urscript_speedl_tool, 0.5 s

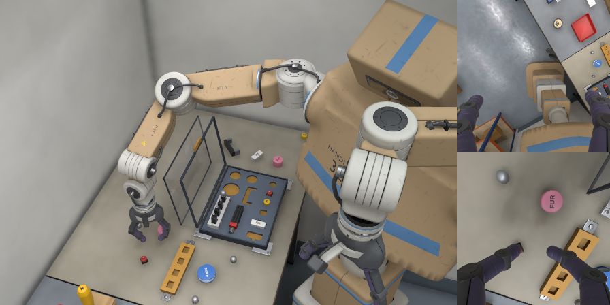R -235 1202 845, 1 100 0, 100 -1 8, 33, tips 0 -25 146, 0 24 147. L 165 694 401, -2 100 -1, -66 0 75, 126, tips 0 75 146, 0 -74 147. Base. Camera 1275, -1 71 70, 100 1 0

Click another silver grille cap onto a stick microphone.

speedl(in_tool([0.170, -0.087, 0.028, 0.00, 0.00, 0.00]), a=5) # right
rq_move(189) # right
set_thumb([0.000, 0.000, 0.000]) # right
set_index([0.000, 0.000, 0.000]) # right
speedl(in_tool([0.000, 0.000, 0.000, 0.00, 0.00, 0.00]), a=5) # left
rq_move(0) # left
set_thumb([0.000, 0.000, 0.000]) # left
set_index([0.000, 0.000, 0.000]) # left
set_base([0.000, 0.000, 0.000])
